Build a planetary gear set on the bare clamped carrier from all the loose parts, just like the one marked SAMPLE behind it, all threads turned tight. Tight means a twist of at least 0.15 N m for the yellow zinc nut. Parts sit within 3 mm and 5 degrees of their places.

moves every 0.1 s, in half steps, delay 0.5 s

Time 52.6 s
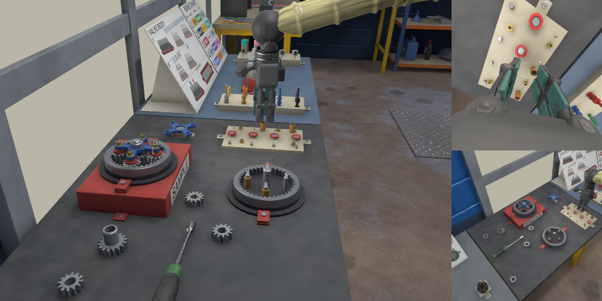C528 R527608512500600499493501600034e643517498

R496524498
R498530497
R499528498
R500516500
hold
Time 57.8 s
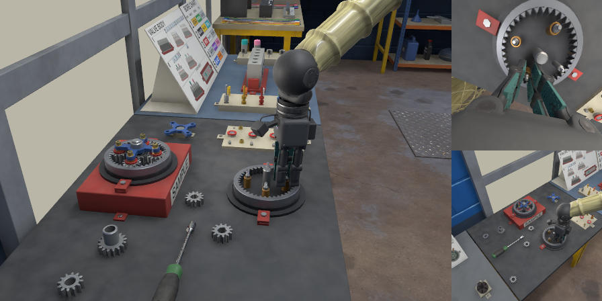C528 R533614435500600500493500600020e626500487

R501466504
R505448522
R509444544500500500512e557506514
R516464579e570526527
R522490608e574542533
R526508623e574550533
R525512625e569552529
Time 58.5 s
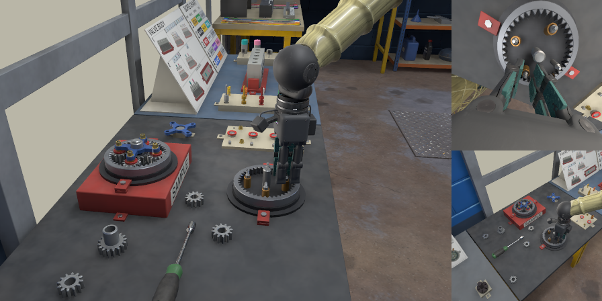C528 R533610436500600500493500600022e628498487

R527514627e564552526
R525512628e557550521
R525514628e549548517
R525514625e542544515
R524512621e537538511
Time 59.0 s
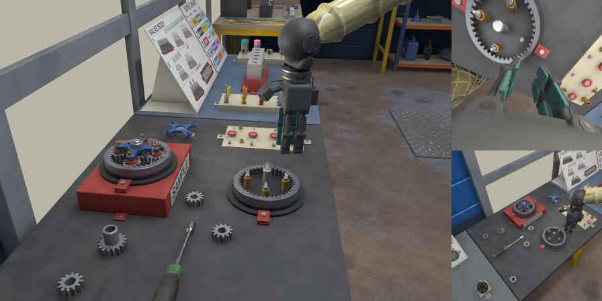C528 R538603458500600500493500600034e647506493

R521510611e527532509
R516508582
R510506551
R506502523
hold
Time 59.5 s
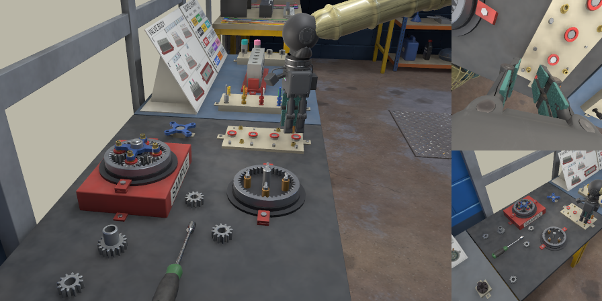C528 R545606492500600499493501600034e662520499

hold
hold
R497514500500500500497
R498528501
R498532501
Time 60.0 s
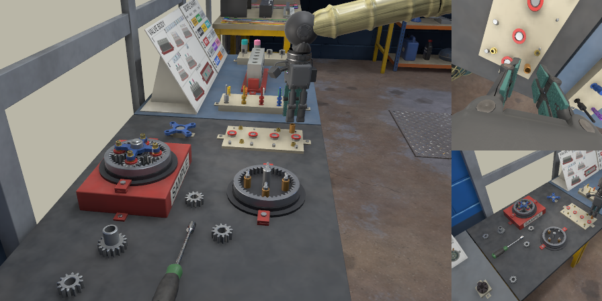C528 R549608511500600499493501600034e667525501

R499526498
R500516497
hold
hold
R500498500500500500469
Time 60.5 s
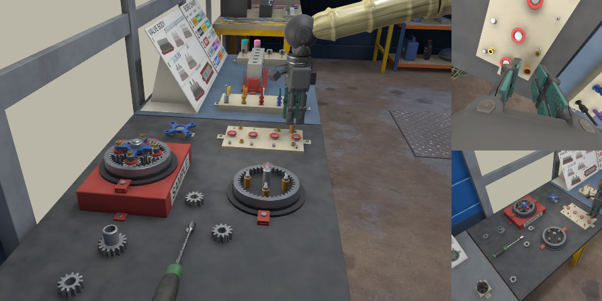C528 R548611511500600500493500600031e666525501

hold
hold
R500498497
hold
hold
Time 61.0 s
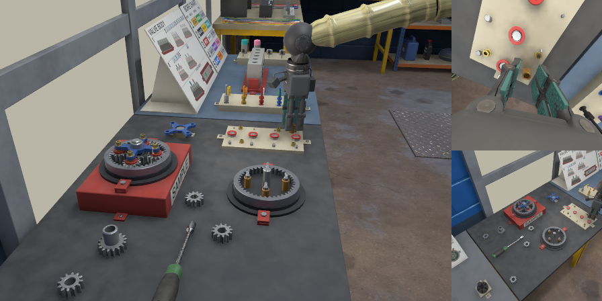C528 R548615511500600500493500600031e665526501

hold
R499484498e503502500
R497470492e504498499
R489462470
R481462446
R470468417
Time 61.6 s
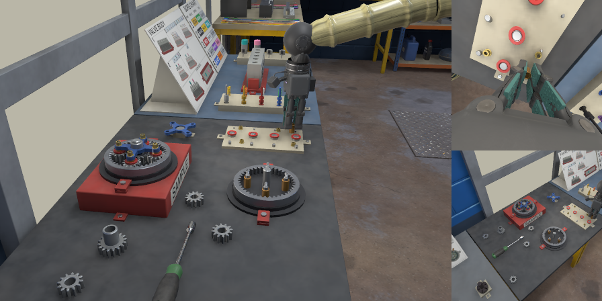C528 R548615511500600500493500600011e665526501

R462474395e457458488
R458478385e448458485
R457480384e442454482
R458482385e437452478
R456482387e435452475
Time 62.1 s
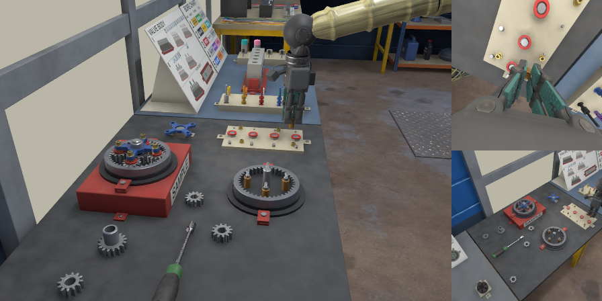C528 R546608506500600500493500600011e664523500

R457482384e429454472
R456480387e430454469
R463484402e436462471
R471490421e449474477
R483504452
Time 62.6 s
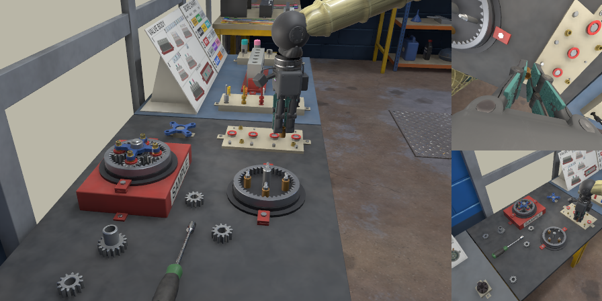C528 R535603477500600501493499600011e649510495

R491516476
R497514492
hold
hold
hold
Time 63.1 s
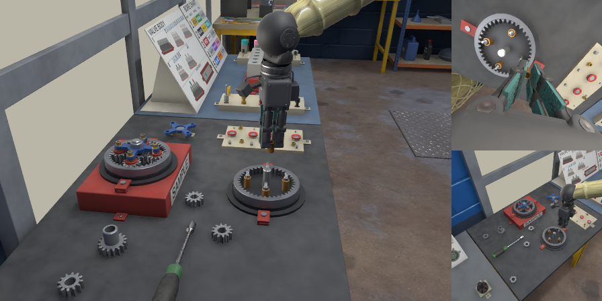C528 R525599450500600501493499600011e632498488

R500510500
R500524500
R500536500
R499542498e485514504
R500542497e485518507
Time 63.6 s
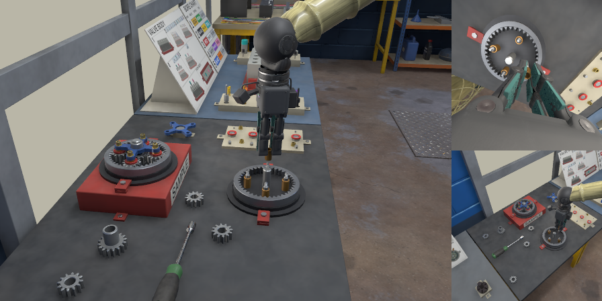C528 R524601447500600500493500600011e629498487

R500538500e487514506
R500522500e491506502
Re497502500
hold
hold
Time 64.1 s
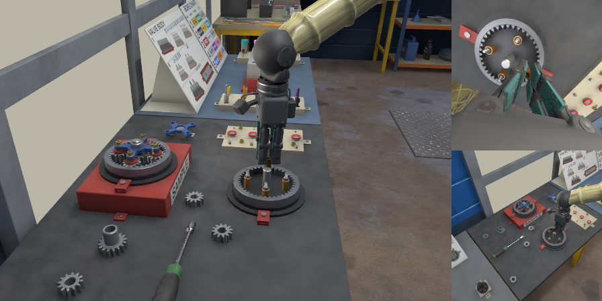C528 R524608447500600500493500600011e626500487

R500500500500500500511
hold
hold
hold
hold
hold
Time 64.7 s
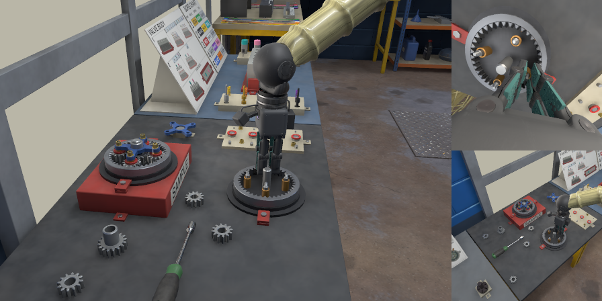C528 R524614447500600500493500600011e624502488

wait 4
R499482496
R493462495500502500500
R477446487500508500500e493478485
R454446478500512500530e467474475
R422468462502520499500e425472460
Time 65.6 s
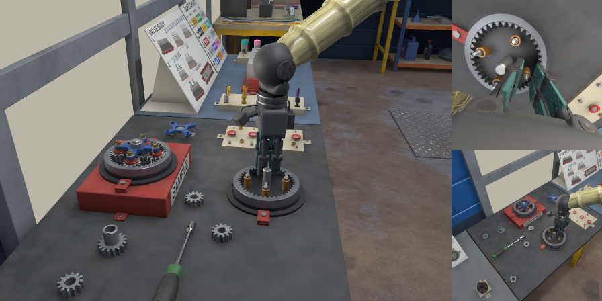C528 R524614447500600500493500600022e625502488

R396496449502528499500e389480447
R381512443500530500500
R381516443498530501500
R396522449500528503500e393506442
R417528459501524502500e414514453
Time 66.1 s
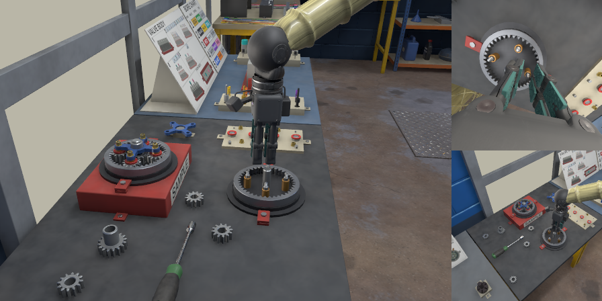C528 R519604444500600500498500600026e622497485

R447534475500514503500
R477534490500506503500
R494522499
hold
hold
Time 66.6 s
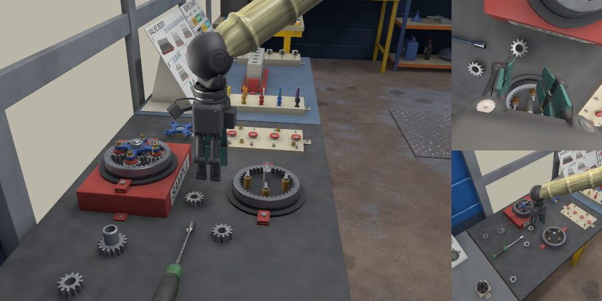C528 R490606431501600500524500597052e592495469

hold
hold
hold
R502500499
R503500500
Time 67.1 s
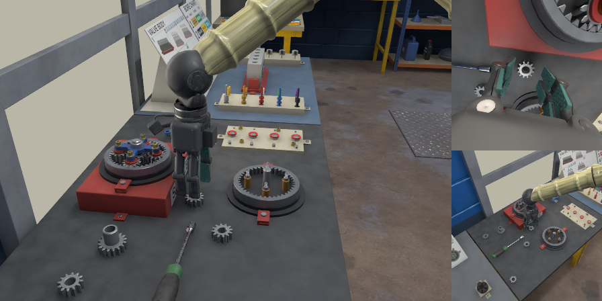C528 R483613427500600500530500595052e583498465

hold
hold
hold
R500512497
R501522494
R501528494
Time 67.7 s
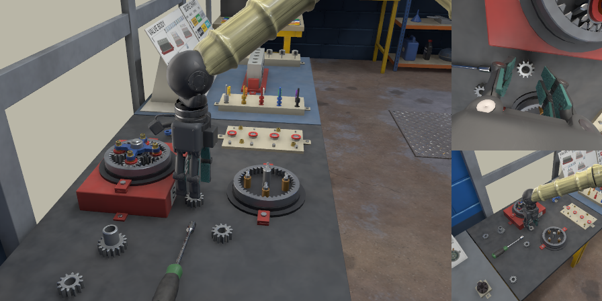C528 R483613427500600500530500595052e583498465

R500524497
R500514500
R500504500
hold
R502500499500500500460
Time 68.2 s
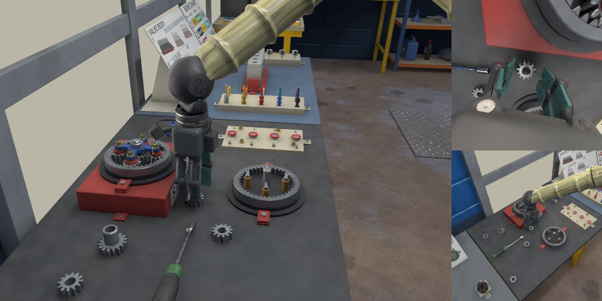C528 R483616427500600500530500595052e582498465

R500500500500500500460
R500498500500500500460e501506504
R499498498500500500461
hold
hold
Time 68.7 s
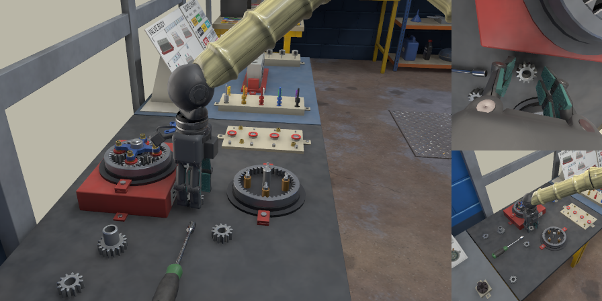C528 R483619427500600500530500595052e581499465

hold
hold
R503482500
R508462501
R528438503500502500500e541468511
R553426506e566460519
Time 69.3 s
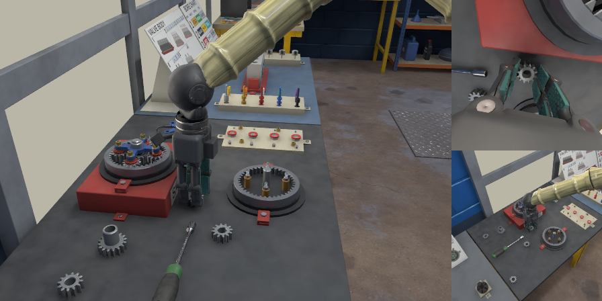C528 R483619427500600500530500595035e581500465

R590438513500504500500e590460530
R617458519499506498500e608466537
R629470521499506498500e618472539
R630474519500506497500e621480540
R623478517500506497500e615488536
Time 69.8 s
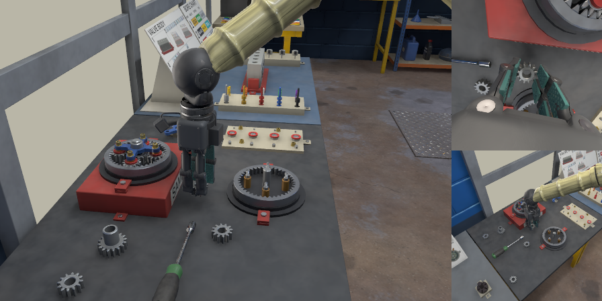C528 R487610427500600500531500595035e586496466

R609486516500506497500e603496531
R576512512
R545536508500502497500
R518546504
R504538499
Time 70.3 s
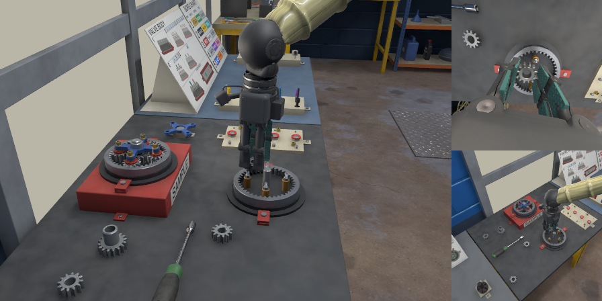C528 R518599432499600500536500593035e615488476

R502522499e488510504
hold
hold
hold
hold
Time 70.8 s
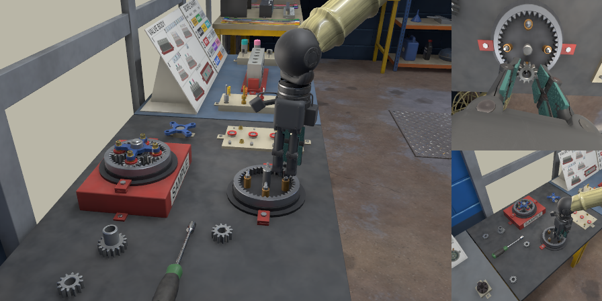C528 R533605435500600500538500592035e629489481

hold
R499498498
hold
hold
hold
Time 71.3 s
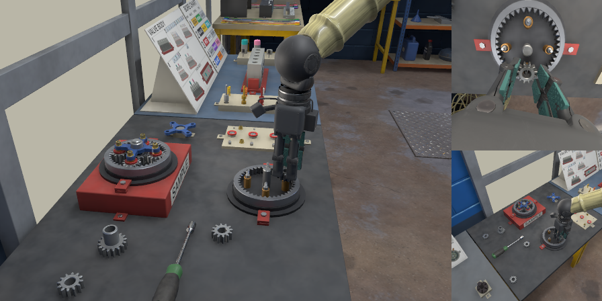C528 R533607435500600500538500592035e628490481

R500510497500502500500
R500520497
R500530497
R500532497
R502522499
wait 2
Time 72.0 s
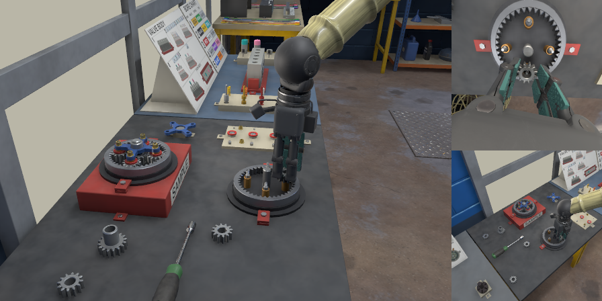C528 R533609435500600500539500592035e627490481

R499502498500500500510
R499502498500500500508
hold
hold
hold
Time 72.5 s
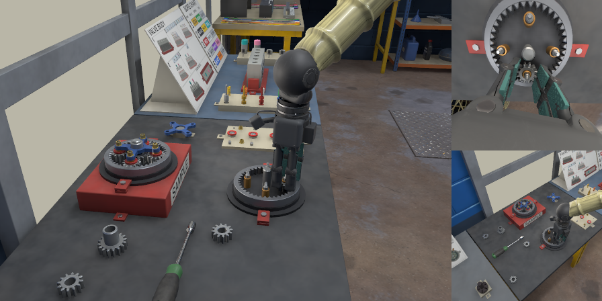C528 R533614435500600500539500592035e624491481

hold
R500486500e511502504
R498470497e514498502
R487452487
R475446471500500500508
R452462449e453474466
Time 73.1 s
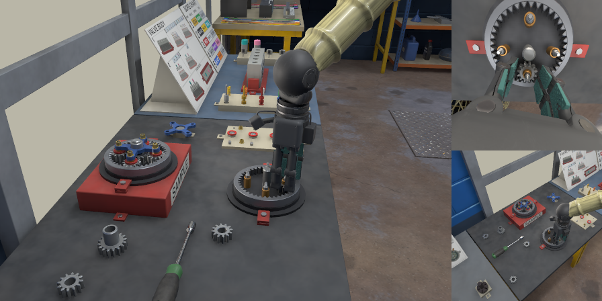C528 R533614435500600500539500592043e624491481

R433484431e417480456
R421504420e398486448
R416510416e393492442
R416512413e393498439
R419514416e400502441
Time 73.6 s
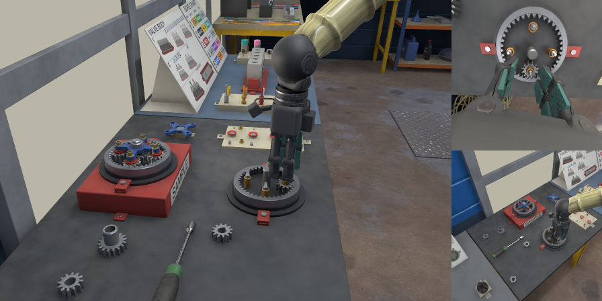C528 R530605432500600500539500592049e625488479

R431522429e416508449
R448528447e433514461
R471532470e457516478
R487528487e475512491
R499520498
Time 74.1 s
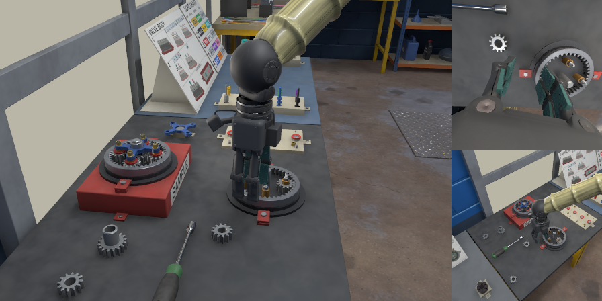C528 R510605411501600500539499592051e599484464

R498506501
R500500500
hold
hold
hold
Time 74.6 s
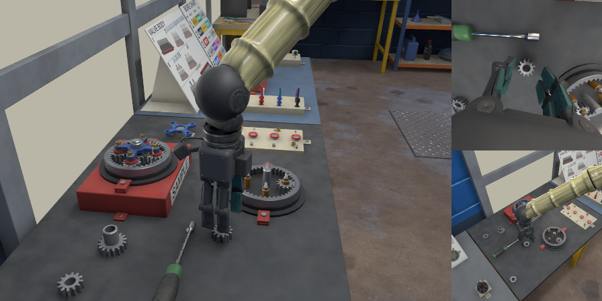C528 R498612399501600500539499592051e582487455

hold
R501500502
hold
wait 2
R500510497
R500522497
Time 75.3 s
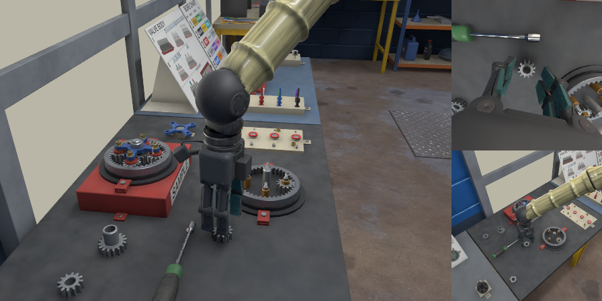C528 R498613399500600500539500592051e582487455

R500528497
R499526498
hold
R500504500
hold
R502500499500500500460
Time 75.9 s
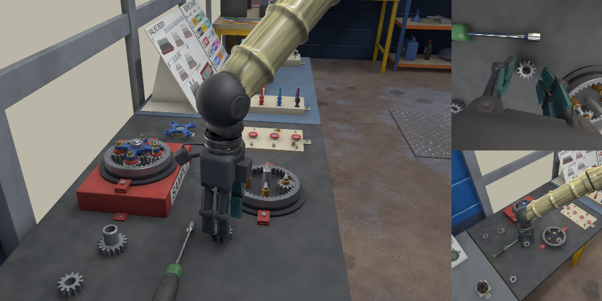C528 R498615399500600500539500592051e581488455

R502500499500500500460
R500498500500500500460
R500498500500500500462e501504504
Re501504504
hold
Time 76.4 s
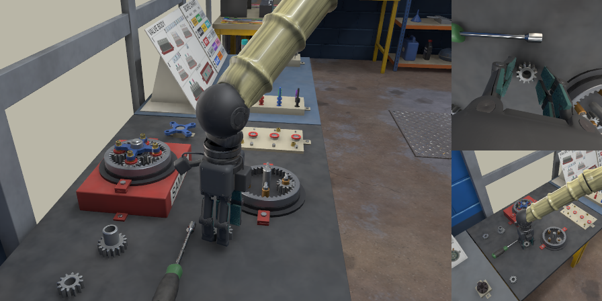C528 R498619399500600500539500592051e579489454

hold
hold
R500486500
R501470504
R508450519e536484517
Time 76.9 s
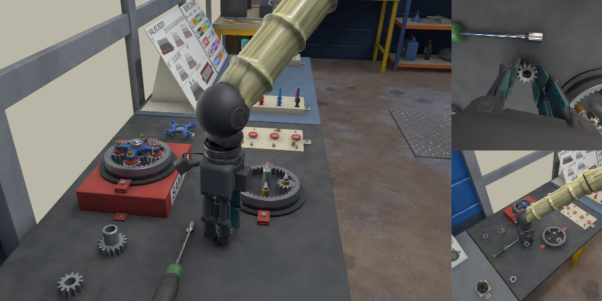C528 R498619399500600500539500592035e579490455

R517440540e556484532
R526448571e571490548
R534464595e579500558
R539472607e585508563
R539474607e586510557
R534476595e576510547
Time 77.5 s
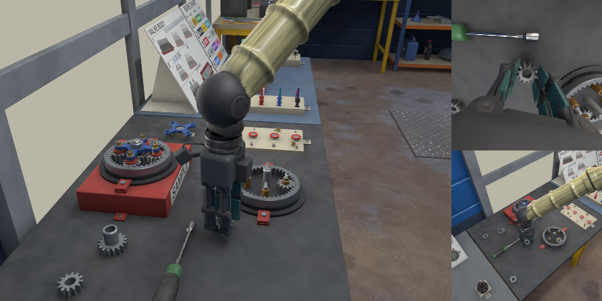C528 R499613400500600500539500592035e583487456

R529484579e560512537
R518502552
R510522528
R502532512
R500532503
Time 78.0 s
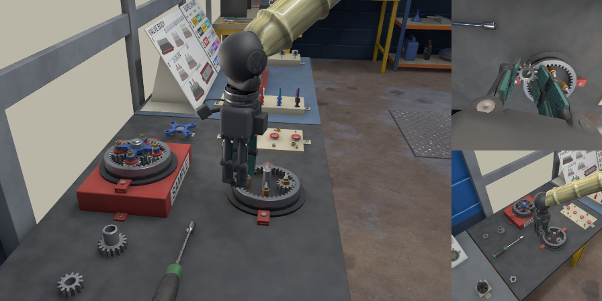C528 R508603425500600499539501592035e605488471

R500518497
hold
hold
R500498500
R500500500
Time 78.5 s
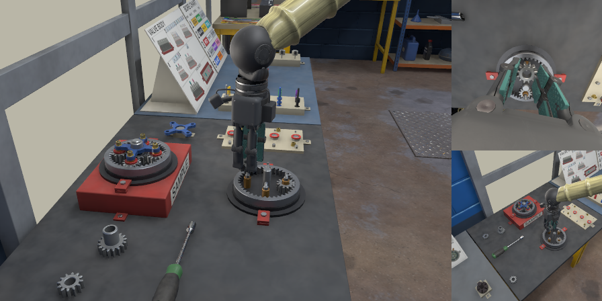C528 R512605438500600500539500592035e613491477

R499504498500502500500
R499510496500504500500
R500518497e492510503
R500524500
R500524500
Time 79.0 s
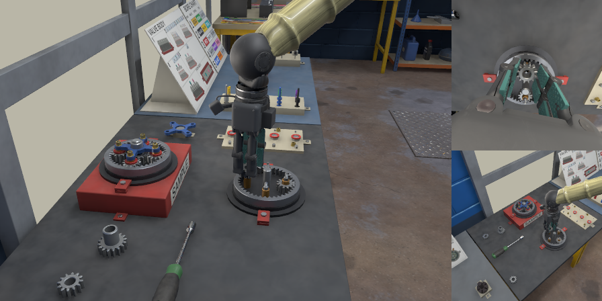C528 R512607438500600500539500592035e612491477

R499520498
R500512497
hold
hold
hold
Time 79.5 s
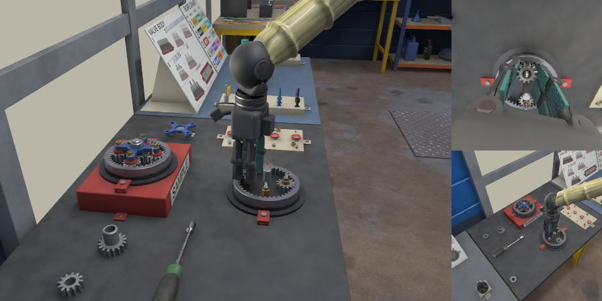C528 R512612438500600500540500591035e610493477

hold
hold
hold
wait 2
R499500498500500500510
R499500498500500500508
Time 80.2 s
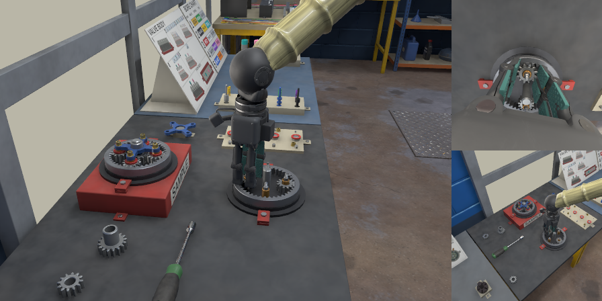C528 R512614438500600500540500591035e608494477

hold
hold
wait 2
R498482497
R495464494500502500508
R480454478500506500500e494484487
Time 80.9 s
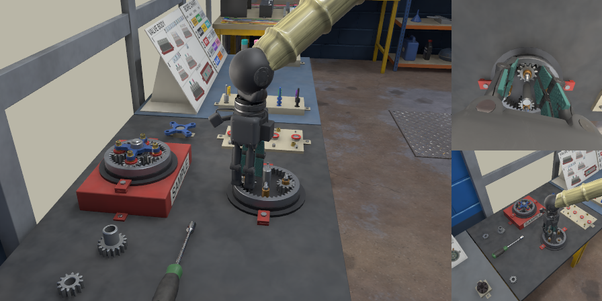C528 R512614437500600500540500591043e608494477

R458456459500508500500e469482474
R430474438500512500500e432482452
R414494420500516500500e405488435
R405502409500518500500e393496426
R401502407500518500500e396502424
R402502409501520502500e400506421
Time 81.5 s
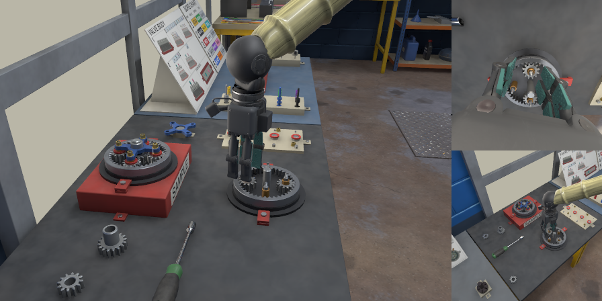C528 R509607434500600500543500590051e609491476

R402504409500520503500e405512419
R402504409500518503500e411516417
R402504409500518503500e413522416
R400502409500520503500e416526413
R401502410500520503500e419532411
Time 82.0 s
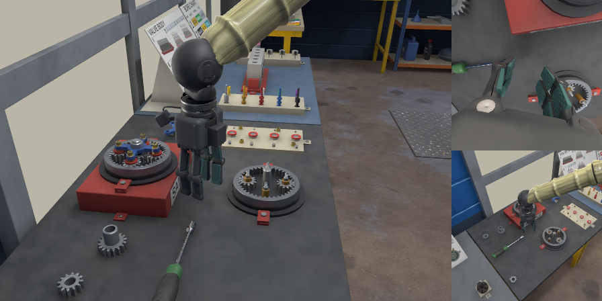C528 R485605412501600500556499583051e585489459

R402504409498518501500e424538407
R404504410500518503500e428544406
R416510423501516502500e440546418
R434518440500512503500e451544434
R460528465500508503500e469534461
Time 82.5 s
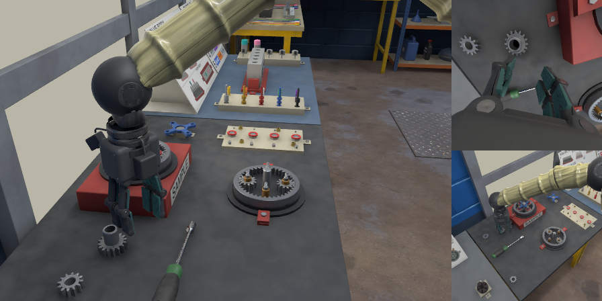C528 R459606388501600500570499571051e560494436

R482532486
R494522499
hold
hold
R500498500
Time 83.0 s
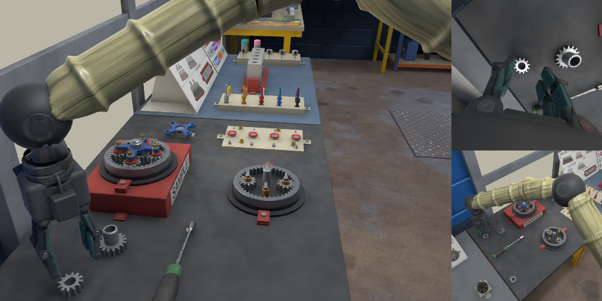C528 R438609368501600500579499561051e542506413

hold
hold
hold
R501500502
hold
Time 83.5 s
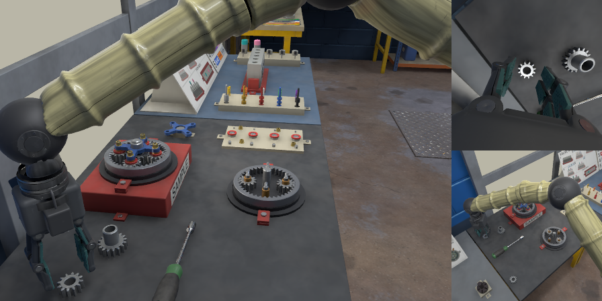C528 R437613367500600500580500560051e540509411

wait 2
R502510496
R503522495
R503528498
R502526499
R502516499
hold
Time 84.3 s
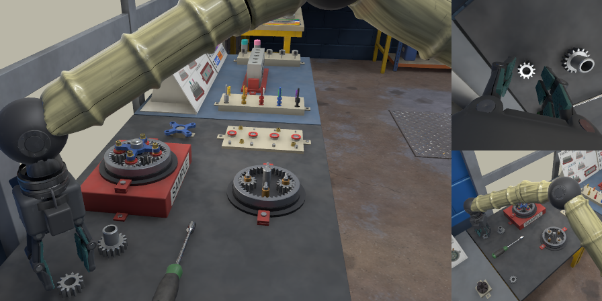C528 R437613367500600500580500560051e540509411

hold
R500500500500500500460
R500500500500500500460
R500500500500500500460
R502498499500500500462
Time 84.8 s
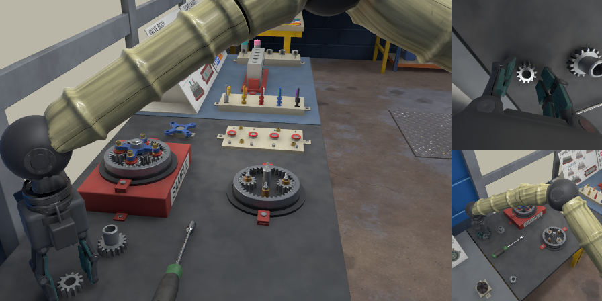C528 R437619366500600500580500560051e539511411

hold
hold
hold
hold
R500482500
R504464505500502500500e510482510
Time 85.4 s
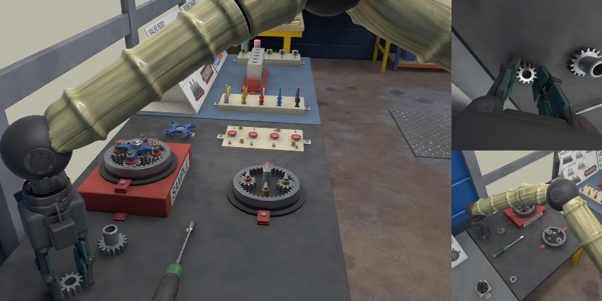C528 R437619366500600500580500560035e539511411

R518442516500504500500e525462521
R538434531500506500500e540446535
R562446556500512500500e556436555
R582468575499514498500e567436569
R594482586499516498500e575440576
R598488588499518498500e578446573
R598488588499518498500e580450569
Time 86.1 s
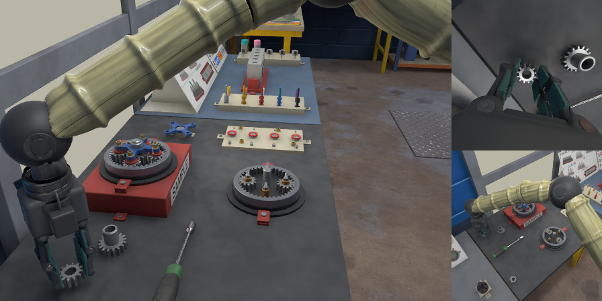C528 R439613368500600500581500559035e541506413

R598488591500518497500e583454567
R598488591500518497500e585458565
R598490588500516497500e587464561
R598490588500516497500e590466559
R598490588502518499500e593470556
